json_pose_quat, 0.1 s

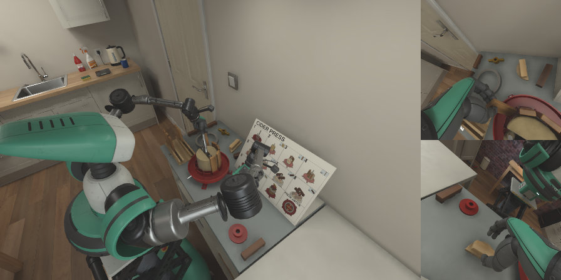R 465 -253 75, 0 -1 -100, -98 19 0, 44, tips 15 18 124, 24 76 125, 6 76 125, -10 40 66, -21 38 59. L 553 93 178, -14 -24 -96, -77 -59 26, 6, tips 15 -37 124, 23 -58 125, 6 -57 126, -10 -43 56, -22 -42 51. Base. Camera 59 -579 831, 48 60 -64, 72 -69 -11
{"right": {"position": [0.465, -0.253, 0.075], "rotation": [0.003, 0.635, -0.773, 0.001], "gripper": 0.044, "thumb": [0.015, 0.018, 0.124], "index": [0.024, 0.076, 0.125], "middle": [0.006, 0.076, 0.125], "ring": [-0.010, 0.040, 0.066], "little": [-0.021, 0.038, 0.059]}, "left": {"position": [0.553, 0.093, 0.178], "rotation": [0.138, 0.890, -0.434, -0.012], "gripper": 0.006, "thumb": [0.015, -0.037, 0.124], "index": [0.023, -0.058, 0.125], "middle": [0.006, -0.057, 0.126], "ring": [-0.010, -0.043, 0.056], "little": [-0.022, -0.042, 0.051]}, "base": [0.000, 0.000, 0.000]}

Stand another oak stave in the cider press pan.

{"right": {"position": [0.465, -0.253, 0.074], "thumb": [0.015, 0.017, 0.124], "index": [0.024, 0.077, 0.125], "middle": [0.006, 0.077, 0.125], "ring": [-0.010, 0.040, 0.065], "little": [-0.021, 0.039, 0.059]}, "left": {"position": [0.550, 0.087, 0.180], "rotation": [0.113, 0.892, -0.438, -0.014], "gripper": 0.000, "thumb": [0.016, -0.055, 0.117], "index": [0.022, -0.050, 0.123], "middle": [0.005, -0.046, 0.121], "ring": [-0.010, -0.044, 0.056], "little": [-0.021, -0.042, 0.051]}}
